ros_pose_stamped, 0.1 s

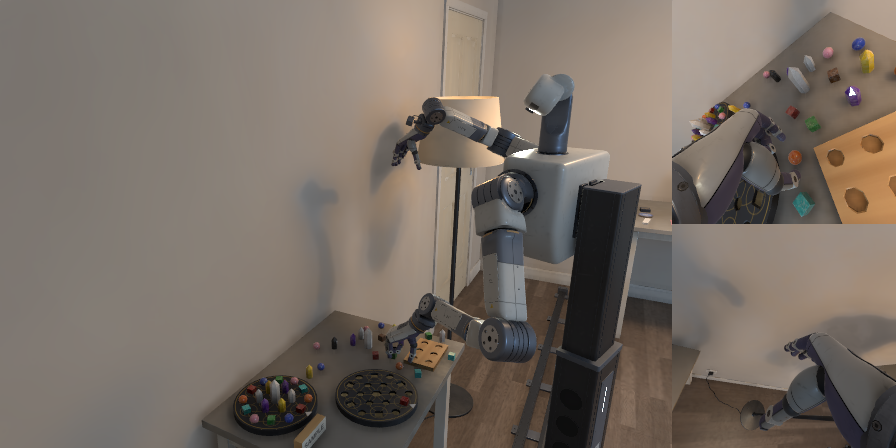R 605 -54 572, 0 0 -100, 100 0 0, 96, tips 15 -12 123, 21 106 124, 4 106 125, -13 107 122, -28 104 102. L 325 283 45, 0 0 -100, -90 -43 0, 32, tips 15 -14 124, 15 -79 125, 6 -43 74, -10 -40 66, -21 -39 60. Camera -529 1269 886, 72 -62 -30, -66 -75 -2
right_pose: {position: {x: 0.6053, y: -0.0539, z: 0.5721}, orientation: {x: 0.707, y: 0.707, z: 0.000, w: 0.000}}
right_gripper: {position: 0.0960}
right_thumb: {thumb_x: 0.0150, thumb_y: -0.0120, thumb_z: 0.1231}
right_index: {index_x: 0.0211, index_y: 0.1056, index_z: 0.1242}
right_middle: {middle_x: 0.0040, middle_y: 0.1063, middle_z: 0.1253}
right_ring: {ring_x: -0.0125, ring_y: 0.1067, ring_z: 0.1216}
right_little: {little_x: -0.0281, little_y: 0.1044, little_z: 0.1022}
left_pose: {position: {x: 0.3252, y: 0.2834, z: 0.0449}, orientation: {x: 0.846, y: -0.533, z: 0.000, w: 0.000}}
left_gripper: {position: 0.0320}
left_thumb: {thumb_x: 0.0153, thumb_y: -0.0142, thumb_z: 0.1238}
left_index: {index_x: 0.0148, index_y: -0.0792, index_z: 0.1252}
left_middle: {middle_x: 0.0065, middle_y: -0.0433, middle_z: 0.0745}
left_ring: {ring_x: -0.0098, ring_y: -0.0400, ring_z: 0.0658}
left_little: {little_x: -0.0215, little_y: -0.0390, little_z: 0.0595}

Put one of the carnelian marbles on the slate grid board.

right_pose: {position: {x: 0.6054, y: -0.0539, z: 0.5721}, orientation: {x: 0.708, y: 0.707, z: 0.000, w: 0.000}}
left_pose: {position: {x: 0.3248, y: 0.2839, z: 0.0417}, orientation: {x: 0.846, y: -0.533, z: 0.000, w: 0.000}}
left_gripper: {position: 0.0304}
left_thumb: {thumb_x: 0.0153, thumb_y: -0.0173, thumb_z: 0.1239}
left_index: {index_x: 0.0148, index_y: -0.0762, index_z: 0.1252}
left_middle: {middle_x: 0.0065, middle_y: -0.0433, middle_z: 0.0746}
left_ring: {ring_x: -0.0098, ring_y: -0.0401, ring_z: 0.0660}
left_little: {little_x: -0.0209, little_y: -0.0391, little_z: 0.0592}
